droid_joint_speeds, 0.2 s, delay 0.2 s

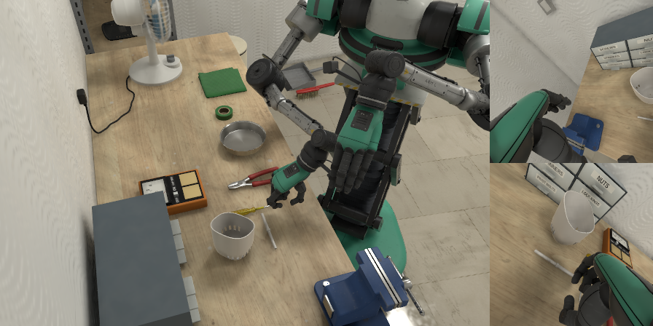R joints 54 20 -67 88 17 -101 99, 535 -89 49, 4 2 -100, 70 -71 1, 11, tips 18 29 106, 18 65 107, 6 44 74, -10 40 66, -22 39 60. L joints 86 21 -59 82 49 -94 48, 593 61 327, 0 0 -100, -100 0 0, 96, tips 15 12 123, 21 -106 124, 4 -106 125, -13 -107 122, -28 -104 102. Torso joints 349. Camera 1282 211 1011, -62 -35 -70, -48 88 -2

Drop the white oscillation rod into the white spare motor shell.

[0.00, 0.06, 0.03, -0.02, 0.02, 0.06, -0.05, 0.89, 0.000, 0.000, 0.000, 0.000, 0.000, 0.000, 0.000, 0.000, 0.000, 0.000, 0.000, 0.000, 0.000, 0.000, 0.000, 0.00, 0.00, 0.00, 0.00, 0.00, 0.00, 0.00, 0.00, 0.000, 0.000, 0.000, 0.000, 0.000, 0.000, 0.000, 0.000, 0.000, 0.000, 0.000, 0.000, 0.000, 0.000, 0.000, 0.000]
